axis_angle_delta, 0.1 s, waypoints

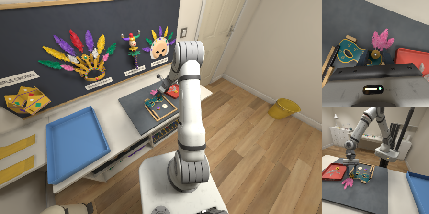R 680 -7 68, 37 41 -83, 77 -64 2, 42. Camera -2 132 708, 62 -15 -77, -24 -97 0

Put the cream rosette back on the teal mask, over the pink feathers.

position: -0.3 -0.1 1.8
